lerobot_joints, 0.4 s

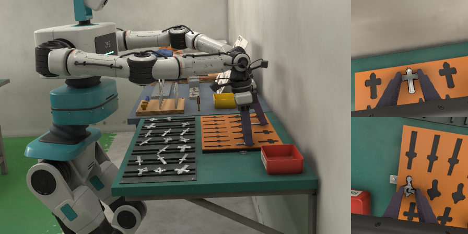R joints 83 8 -83 40 79 -84 21, 650 -123 828, 10 2 -99, -18 98 0, 32. L joints 92 8 -109 50 -94 65 56, 688 107 831, 35 7 -93, 18 -98 0, 43. Torso joints 302. Base. Camera 751 -1515 1291, -23 94 -26, 97 22 -6
{"right_j1.pos": 83.4, "right_j2.pos": 8.5, "right_j3.pos": -82.8, "right_j4.pos": 40.2, "right_j5.pos": 79.0, "right_j6.pos": -83.5, "right_j7.pos": 21.1, "right_grip.pos": 25, "left_j1.pos": 92.4, "left_j2.pos": 7.7, "left_j3.pos": -109.2, "left_j4.pos": 49.7, "left_j5.pos": -93.5, "left_j6.pos": 64.8, "left_j7.pos": 56.0, "left_grip.pos": 33, "t1.pos": 302.4, "forward.pos": 0.0, "left.pos": 0.0, "turn_left.pos": 0.0}

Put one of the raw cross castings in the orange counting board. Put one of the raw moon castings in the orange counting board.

{"right_j1.pos": 83.4, "right_j2.pos": 8.5, "right_j3.pos": -82.8, "right_j4.pos": 40.2, "right_j5.pos": 79.0, "right_j6.pos": -83.5, "right_j7.pos": 21.1, "right_grip.pos": 33, "left_j1.pos": 92.4, "left_j2.pos": 7.7, "left_j3.pos": -109.2, "left_j4.pos": 49.7, "left_j5.pos": -93.5, "left_j6.pos": 64.8, "left_j7.pos": 56.1, "left_grip.pos": 41, "t1.pos": 302.4, "forward.pos": -0.2, "left.pos": 0.0, "turn_left.pos": 0.0}
